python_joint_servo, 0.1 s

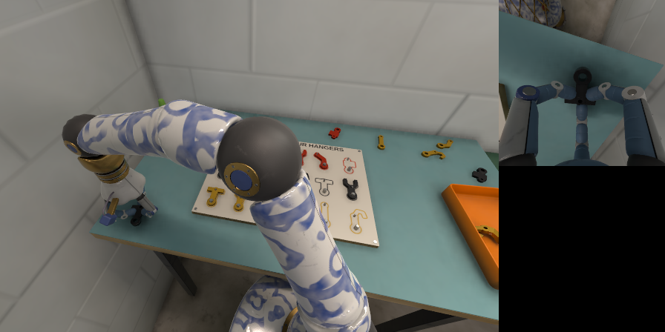R joints -40 30 27 82 -14 71 4, 326 430 999, 0 0 -100, 43 90 0, 18, tips 0 -18 132, 13 8 132, -16 9 132. Torso joints 486. Base. Camera 19 151 1509, 67 0 -74, -1 -100 0
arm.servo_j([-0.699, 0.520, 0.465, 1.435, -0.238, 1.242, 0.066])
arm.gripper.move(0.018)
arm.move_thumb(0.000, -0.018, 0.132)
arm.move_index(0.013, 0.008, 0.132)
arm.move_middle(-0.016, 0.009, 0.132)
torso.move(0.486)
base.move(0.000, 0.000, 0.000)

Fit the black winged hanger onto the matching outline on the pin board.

arm.servo_j([-0.617, 0.412, 0.471, 1.498, -0.191, 1.276, 0.005])
arm.gripper.move(0.003)
arm.move_thumb(0.000, -0.010, 0.128)
arm.move_index(0.003, 0.003, 0.125)
arm.move_middle(-0.006, 0.003, 0.125)
